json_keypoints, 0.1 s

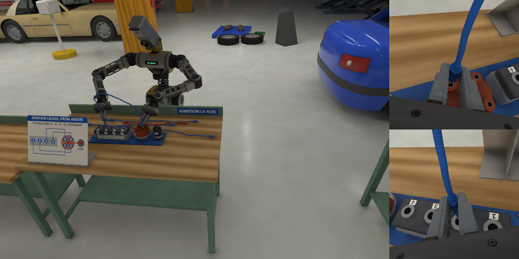R 649 -135 160, 72 46 -51, 54 -84 0, 12. L 622 152 153, 79 -25 -56, -31 -95 0, 15. Base. Camera 1846 969 1013, -78 -29 -55, -31 95 -6
{"right": {"points": [562.4, -190.3, 221.3, 640.5, -121.4, 159.6, 657.7, -148.5, 159.6]}, "left": {"points": [527.0, 182.3, 220.2, 616.2, 135.5, 152.6, 626.9, 169.0, 152.7]}, "base": [0.0, 0.0, 0.000]}

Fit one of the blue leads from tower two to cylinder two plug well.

{"right": {"points": [559.7, -186.6, 210.3, 641.4, -123.1, 148.6, 652.0, -140.0, 148.6]}, "left": {"points": [525.0, 180.1, 210.0, 616.5, 140.2, 142.6, 622.7, 159.7, 142.7]}}
